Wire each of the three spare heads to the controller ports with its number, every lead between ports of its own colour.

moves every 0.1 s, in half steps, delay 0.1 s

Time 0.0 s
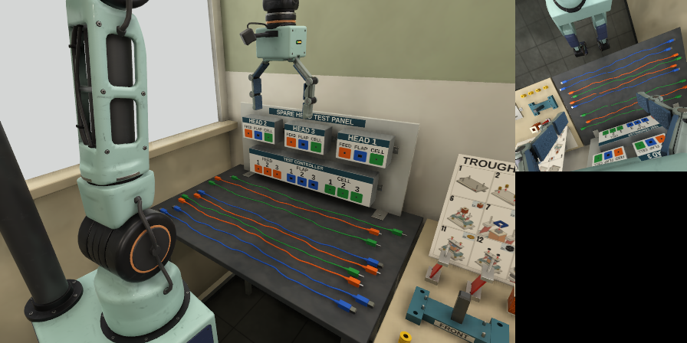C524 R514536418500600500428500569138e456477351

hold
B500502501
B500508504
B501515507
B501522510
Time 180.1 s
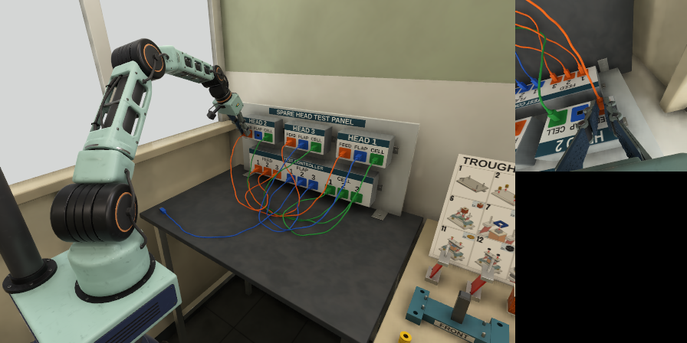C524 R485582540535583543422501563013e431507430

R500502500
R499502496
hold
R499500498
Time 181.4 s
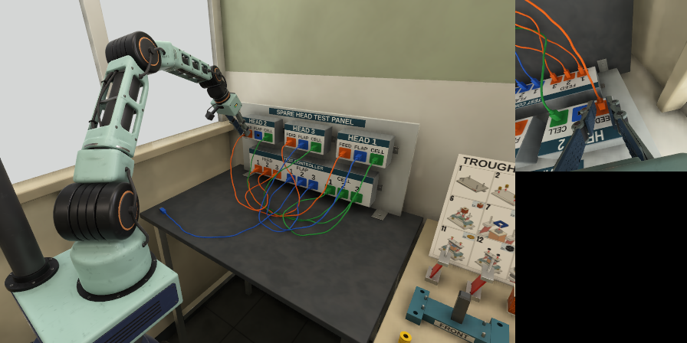C524 R483580538534582546420500560025e429503426

R443456439500468500500
R433478436500466500500
R428506434498466501500
R429530436498466501500
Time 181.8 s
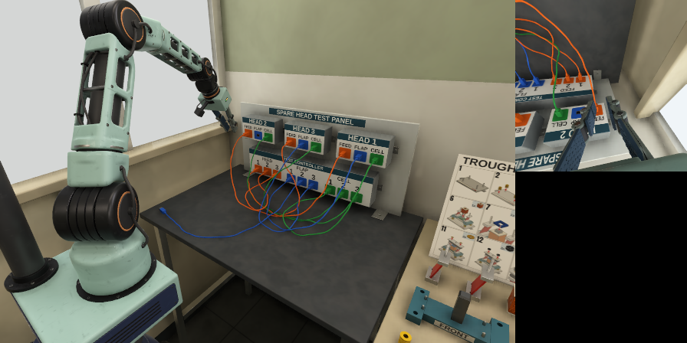C524 R470573524523581553408500540025e429490409

R430542440498464501500
R431548442498464501500
R434552443498466501500
R434554445498466501500
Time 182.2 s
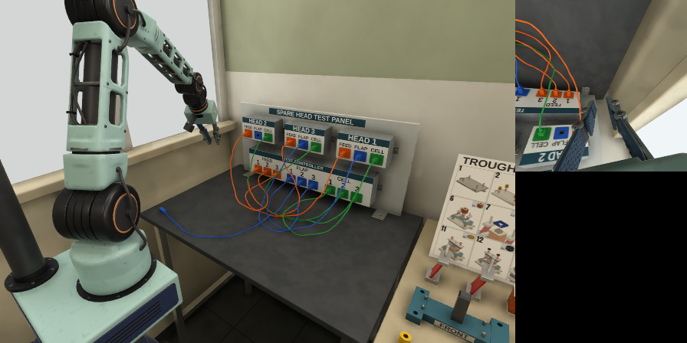C524 R454583511509582557401501514025e432483397

R434556443498464501500
R436554444498464501500
R434554445498464501500
R434556445499464503500
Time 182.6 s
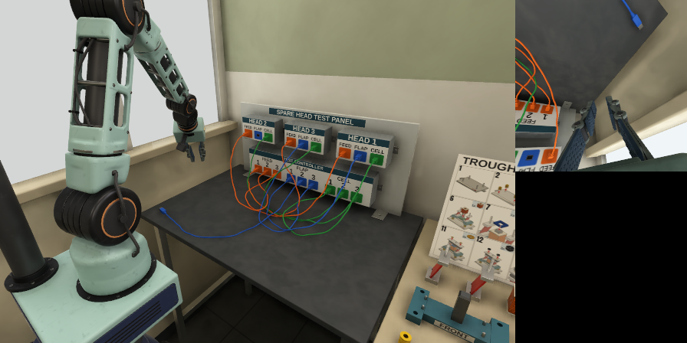C524 R440595499494582557401501488025e437482391

R434556443499464503500
R434552445500464500500
R433554445500464500500
R433556445501464502500
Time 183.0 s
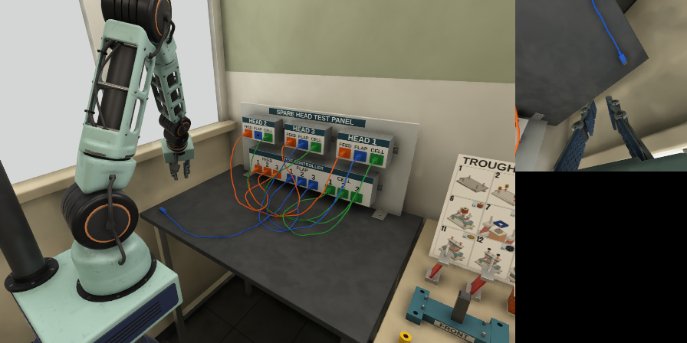C524 R425607487479582553407501462025e450484391

R438556447499464503500
R451554459499468503500
R465552473500476500500
R480544482500484500500
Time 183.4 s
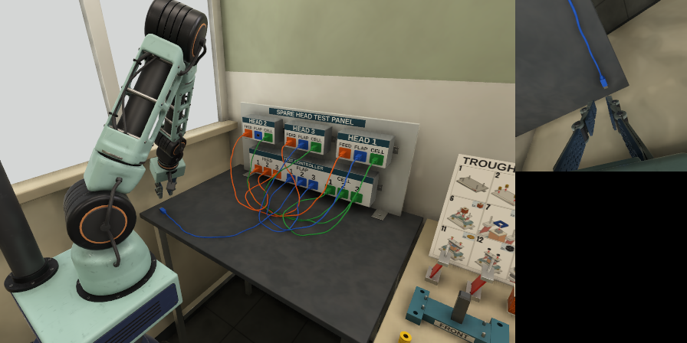C524 R413620477466582546419500441025e464492396

R489532489498490501500
R497516497
R498504501500500500500
R500500500
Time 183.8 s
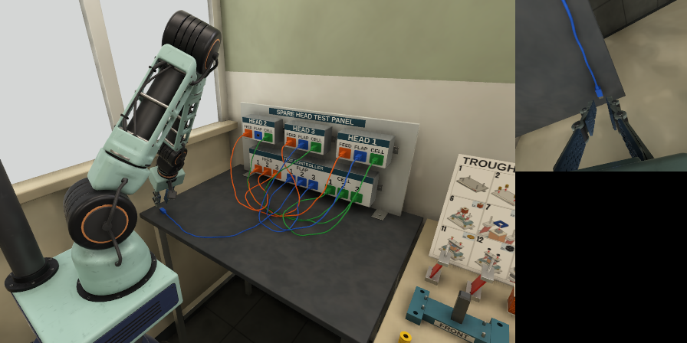C524 R411626475463582544423500436025e469498402

hold
R500502500
R498518501
R499532503500498500500
R500538504
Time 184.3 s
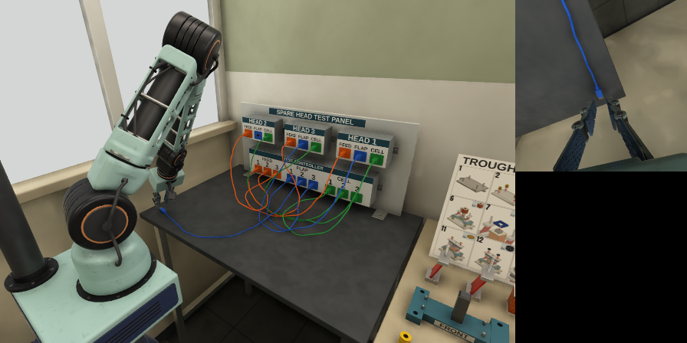C524 R411627475463582544423500436025e469499403

R499534503
R499526503
R499518503
R501508502500500500500
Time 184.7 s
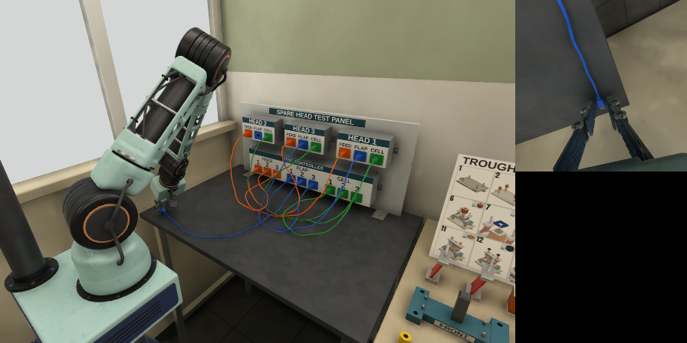C524 R411635475463582544424500435025e472505409

R500504500500500500490
R500506500500500500490
R500506500500500500490
R501506502500500500485
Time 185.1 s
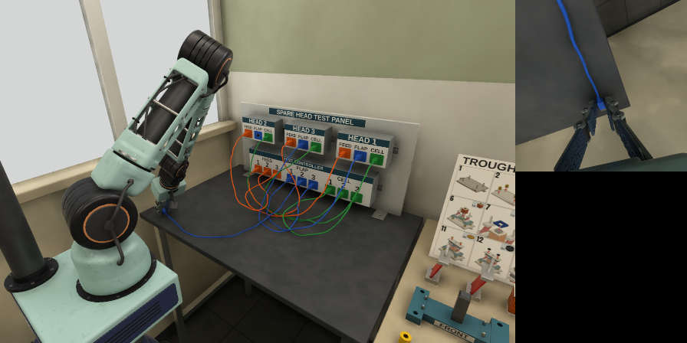C524 R411635475463582544424500435016e473506410

hold
hold
hold
hold
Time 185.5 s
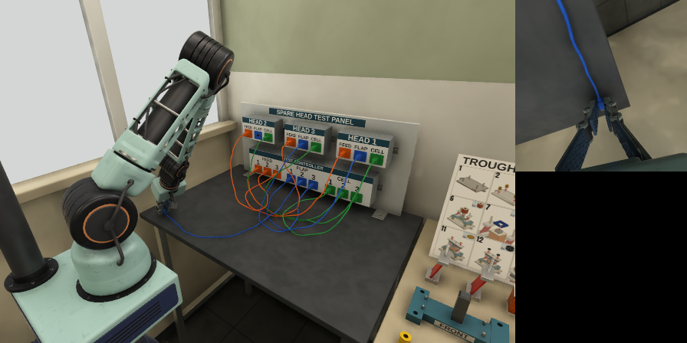C524 R411635475463582544424500435013e473507410

R503478501497508499500
R506448504497514499500
R511420506500522500500
R522406511500532500500
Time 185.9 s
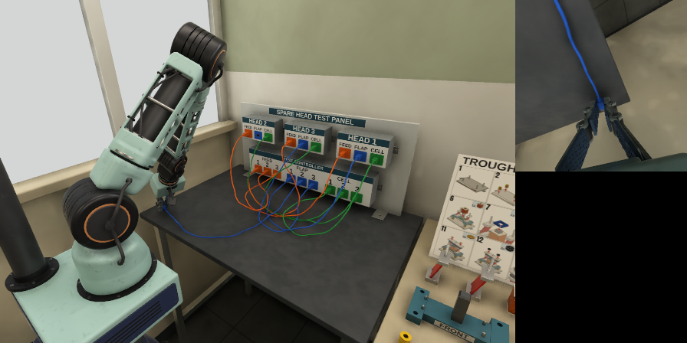C524 R411630476465582545420500440013e469501406

R544410523500536500500
R562424535500534500500
R574438545500534500500
R580444548500536500500
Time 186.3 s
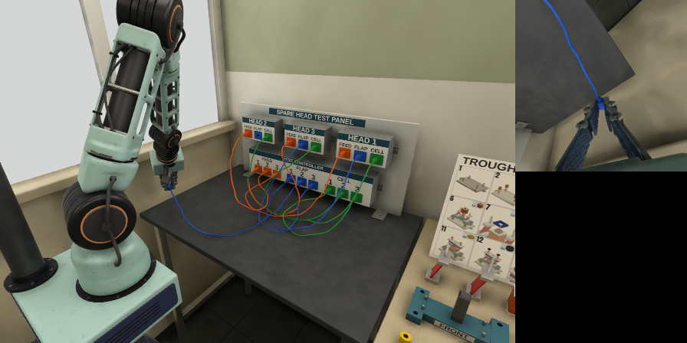C524 R420610481478582553408500461013e453485391

R580444548500536500500
R580442548501536497500
R582442547501536497500
R581442545502536499500
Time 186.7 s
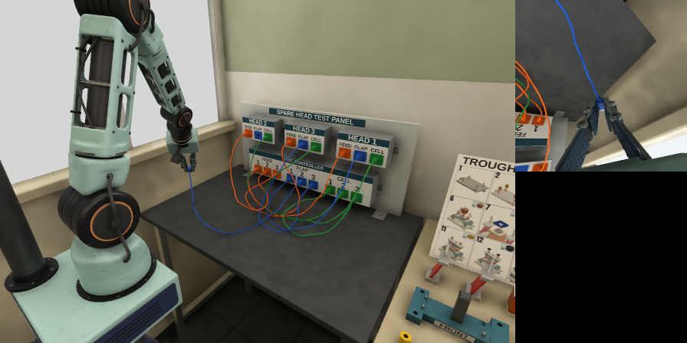C524 R438598491492582557401499487013e440481387

R582444547500536500500
R584444548499536498500
R583446546501536497500
R586448547502536499500
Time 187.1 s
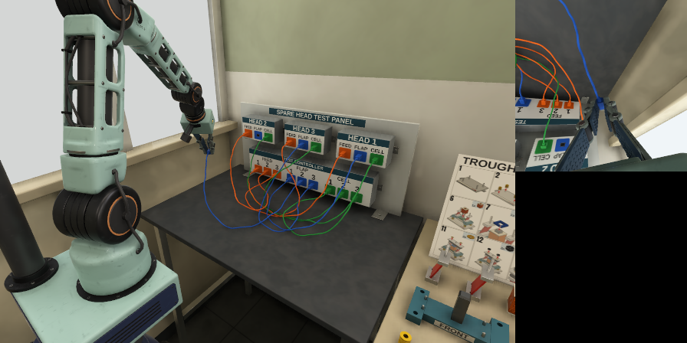C524 R455585501507582556401499513013e433481389

R587456551500536500500
R589468555499536498500
R586494558501538497500
R580520560504536499500
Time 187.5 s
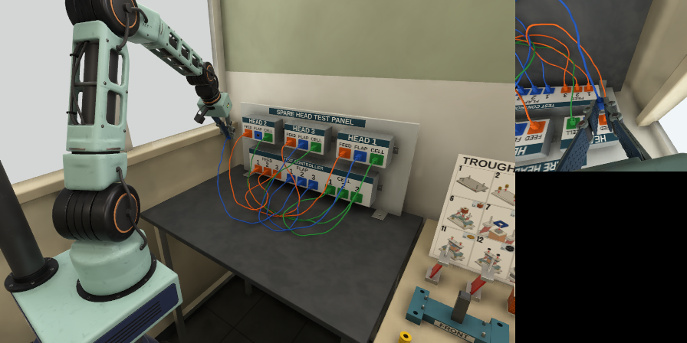C524 R475575512522583552408500540013e432484399

R566532557502530499500
R551534546502524499500
R533526534502516499500
R521520524502508499500
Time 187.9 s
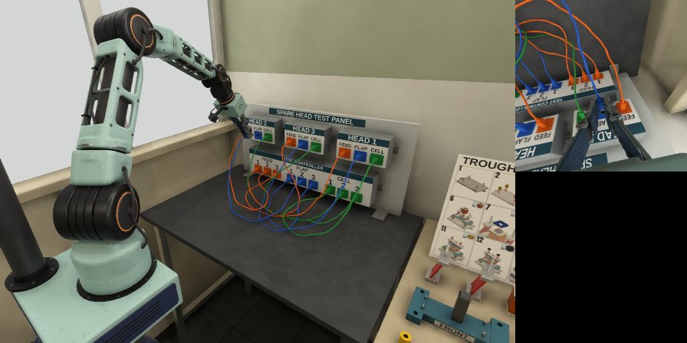C524 R489580524534582546420500560013e432494415

R511512511
R503504503
R499500498500500500500
hold
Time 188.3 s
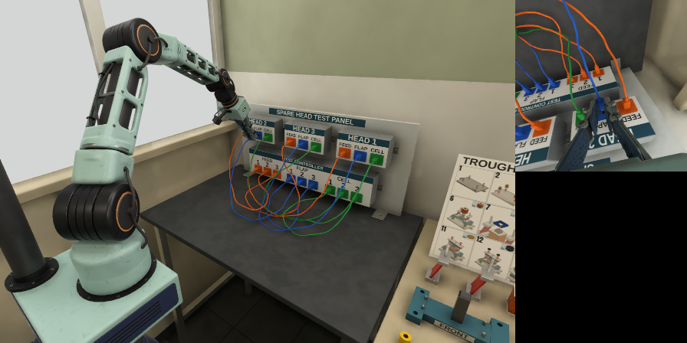C524 R492582527536582545422500563013e433497419

hold
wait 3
R502498506
R504496509
R507498512
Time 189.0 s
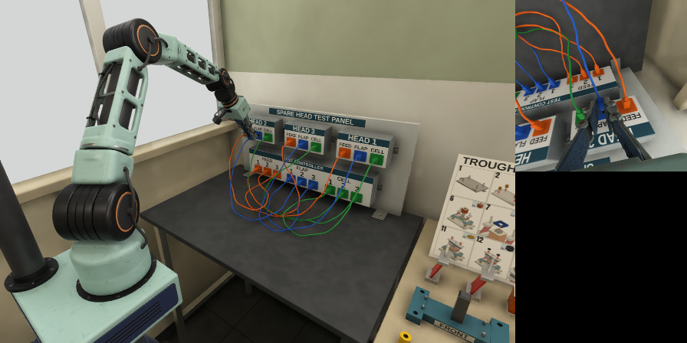C524 R493582528536582545422500563013e433498420

R510498513
R512500514
R516502517
R517502521
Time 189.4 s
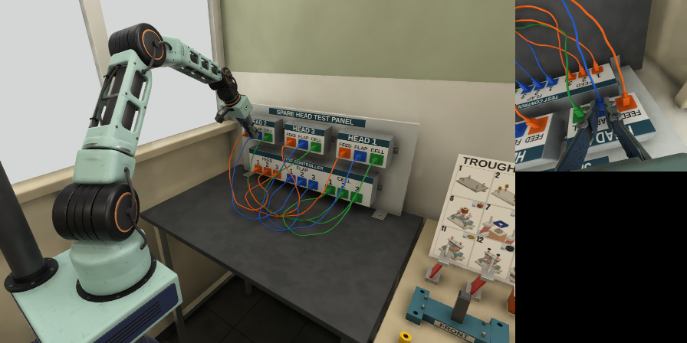C524 R494582530536582545422500563013e434500422

R517502521
R516502519
hold
R507502508
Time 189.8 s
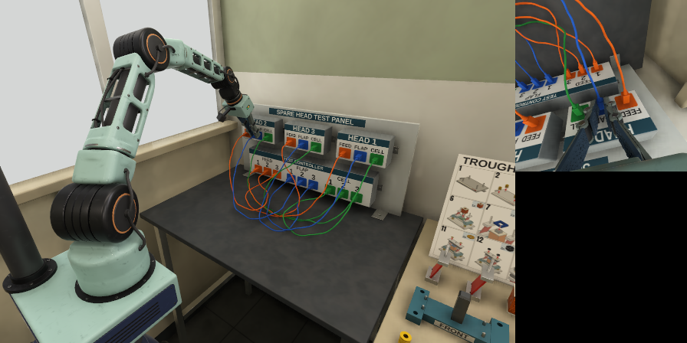C524 R495582532535583544422500563013e436502424

R499502498
R496502495
hold
hold
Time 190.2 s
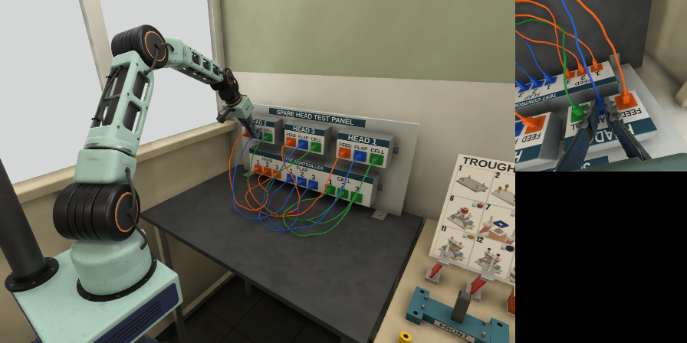C524 R495582531536581545422500563013e435501423

R499500496498500501512
hold
hold
hold
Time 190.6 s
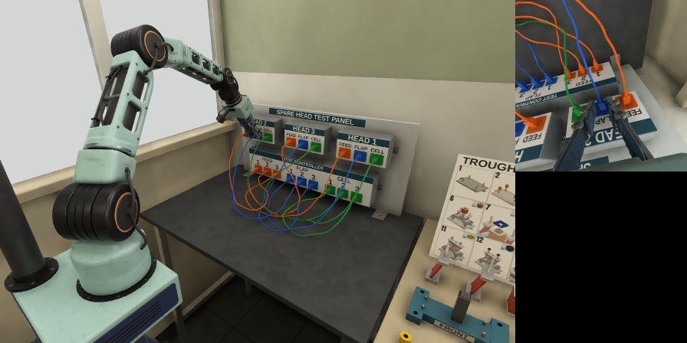C524 R495582531536582545422500563025e435500422

R497498499
R489484483
R479468465
R474450446
R472446431
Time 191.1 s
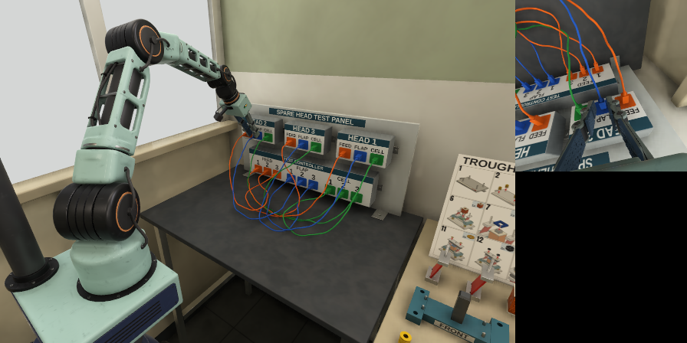C524 R493579527536582545422500563025e433497418

R477446421
R485450415
R494454412
R501458411
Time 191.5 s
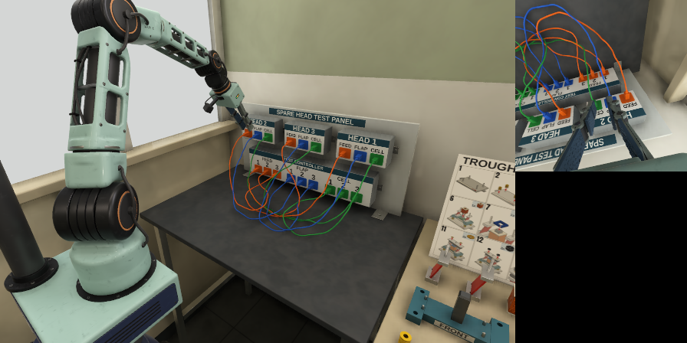C524 R488567511536581546422500563025e429485401

R505458410
R505458412498500501515
R506464424
R505472438497502499528
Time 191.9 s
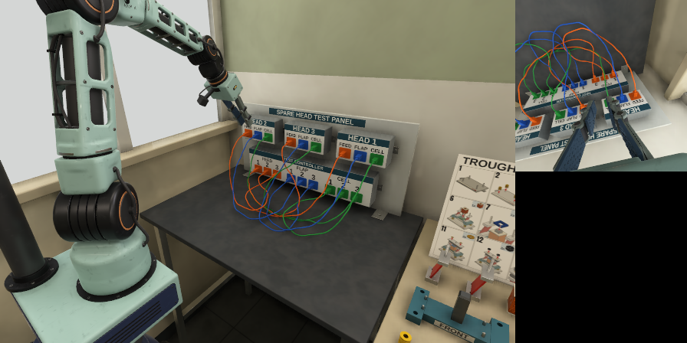C524 R488557491536581546422499562028e429478381

R504480455
R501486471498500501500
R503494486
hold
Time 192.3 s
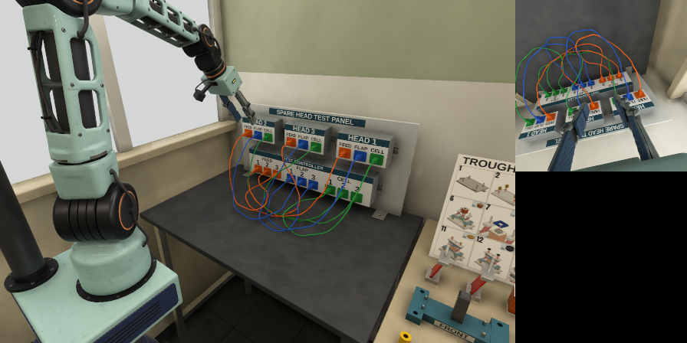C524 R489553480536582545422500563055e429477370

R500500500
hold
hold
hold
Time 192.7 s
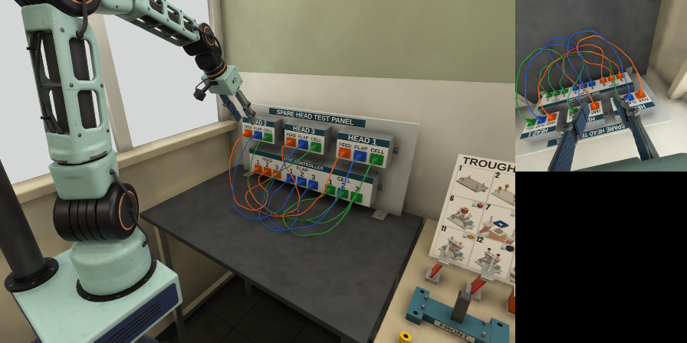C524 R489552480536582545422500563055e429476370

hold
hold
hold
hold
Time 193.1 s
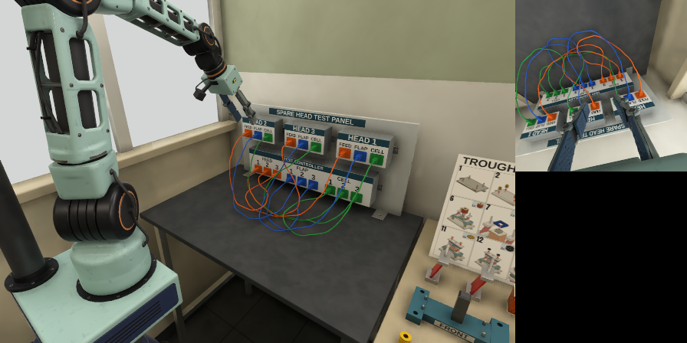C524 R489552480536582545422500563055e429476370

done
